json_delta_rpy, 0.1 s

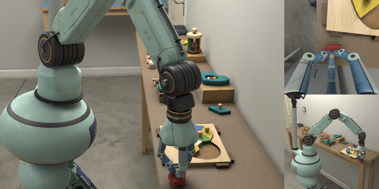R 303 -429 36, 0 -1 -100, 91 -41 1, 7, tips 0 -11 145, 10 6 145, -10 5 145. Base. Camera 163 -1259 613, 6 92 -40, 100 -7 -1

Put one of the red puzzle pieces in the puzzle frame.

{"arm": {"position": {"x": 0.6, "y": 7.8, "z": 15.8}, "rotation": {"roll": 0.0, "pitch": -0.2, "yaw": -7.1}, "grip": 0.12}}
